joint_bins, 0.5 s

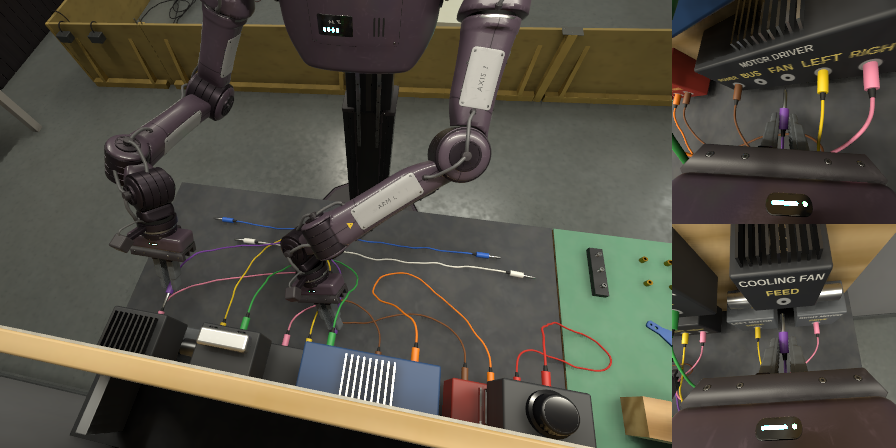R joints 11 24 9 100 -65 -61 64, 576 -324 1043, 57 0 -82, 0 -100 0, 13. L joints 49 1 -83 57 -35 -77 97, 578 9 906, 58 38 -72, 0 -88 -47, 13. Torso joints 896. Base. Camera 732 104 1731, -43 -15 -89, -18 98 -7

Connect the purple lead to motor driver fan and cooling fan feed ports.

138 130 121 114 137 130 120 0 134 119 126 107 134 140 120 0 128 128 128 128
